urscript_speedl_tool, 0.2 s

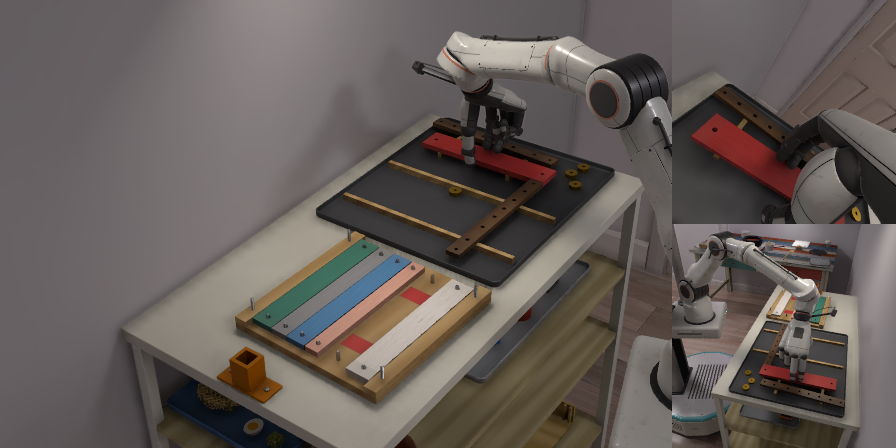R 265 1079 1882, -5 100 -4, 63 6 78, 65, tips 21 23 177, 34 110 178, 9 110 178, -14 57 94, -30 55 85. Base. Camera 1132, -2 55 83, 100 4 0

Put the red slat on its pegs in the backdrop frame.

speedl(in_tool([0.001, -0.009, -0.028, 0.00, 0.00, 0.00]), a=5)
rq_move(133)
set_thumb([0.000, 0.000, 0.000])
set_index([0.000, 0.000, 0.000])
set_middle([-0.005, -0.002, 0.000])
set_ring([0.000, 0.000, 0.000])
set_little([0.000, 0.000, 0.000])
set_base([0.000, 0.000, 0.00])
